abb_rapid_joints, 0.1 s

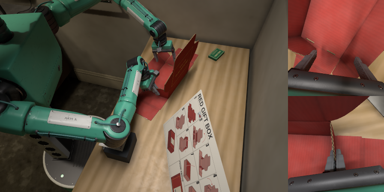R joints 67 2 -90 86 37 -95 103, 598 87 35, 48 -17 -86, -33 -94 0, 3. L joints 90 51 -109 94 82 -60 -59, 648 318 57, 20 -5 -98, -95 25 -20, 97. Torso joints 612. Base. Camera 618 -582 905, -9 59 -80, 100 3 -8
T_ROB_R: MoveAbsJ [67.3,2.2,-89.7,86.1,37.5,-95.2,102.8], vmax, fine, tool0;
T_ROB_R: g_MoveTo 3.1;
T_ROB_L: MoveAbsJ [90.2,51.4,-109.5,94.1,82.1,-60.4,-59.4], vmax, fine, tool0;
T_ROB_L: g_MoveTo 97.2;
Set_torso [612.3];
Set_base [0.0,0.0,0.0];

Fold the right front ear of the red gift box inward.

T_ROB_R: MoveAbsJ [67.3,2.0,-89.8,85.8,37.7,-95.2,102.4], vmax, fine, tool0;
T_ROB_R: g_MoveTo 4.9;
T_ROB_L: MoveAbsJ [90.1,51.5,-109.5,94.1,82.1,-60.3,-59.4], vmax, fine, tool0;
T_ROB_L: g_MoveTo 97.4;
Set_base [0.1,0.0,0.0];
